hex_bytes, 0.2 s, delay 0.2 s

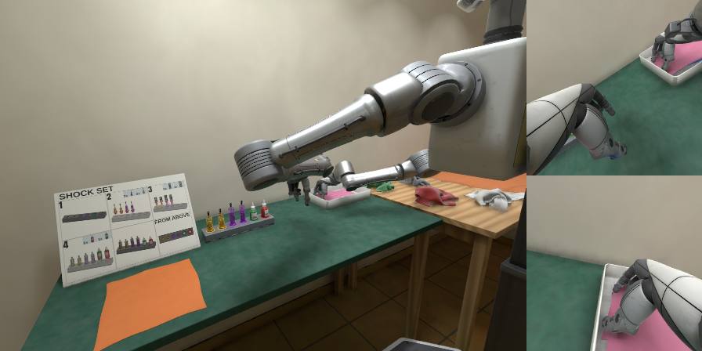R 266 458 1201, -35 94 1, -19 -8 98, 33, tips 13 17 134, 16 84 135, 7 47 80, -11 44 71. L 145 364 947, 12 99 -4, 44 -9 -89, 38, tips 12 -14 134, 16 -89 135, 7 -47 81, -11 -44 71. Base. Camera 482, -1 25 97, 100 6 0

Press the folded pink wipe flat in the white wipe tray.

80E81978C800800800A8A8008008008008008008008008008008008007DC826802800800800A12800800800800800800800800800800800800800800800
